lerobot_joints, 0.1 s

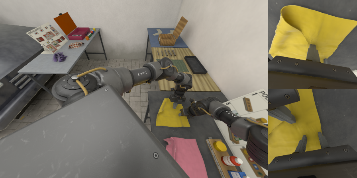R joints 78 -11 -124 52 -45 5 109, 588 43 15, 13 17 -98, 78 -62 0, 39. L joints 79 4 -129 44 -48 36 14, 593 128 16, -20 -25 -95, 78 -63 0, 0. Torso joints 840. Base. Camera 95 58 711, 39 49 -78, 79 -62 0
{"right_j1.pos": 77.9, "right_j2.pos": -10.7, "right_j3.pos": -124.2, "right_j4.pos": 51.6, "right_j5.pos": -45.5, "right_j6.pos": 5.4, "right_j7.pos": 108.6, "right_grip.pos": 36, "left_j1.pos": 78.6, "left_j2.pos": 4.0, "left_j3.pos": -129.4, "left_j4.pos": 44.0, "left_j5.pos": -47.6, "left_j6.pos": 36.5, "left_j7.pos": 13.8, "left_grip.pos": 0, "t1.pos": 840.5, "forward.pos": 0.0, "left.pos": 0.0, "turn_left.pos": 0.0}

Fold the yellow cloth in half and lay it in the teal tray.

{"right_j1.pos": 77.4, "right_j2.pos": -10.9, "right_j3.pos": -124.5, "right_j4.pos": 50.5, "right_j5.pos": -45.2, "right_j6.pos": 6.1, "right_j7.pos": 108.2, "right_grip.pos": 36, "left_j1.pos": 79.3, "left_j2.pos": 9.0, "left_j3.pos": -127.9, "left_j4.pos": 49.9, "left_j5.pos": -47.9, "left_j6.pos": 33.3, "left_j7.pos": 13.0, "left_grip.pos": 0, "t1.pos": 840.1, "forward.pos": 0.0, "left.pos": 0.0, "turn_left.pos": 0.0}
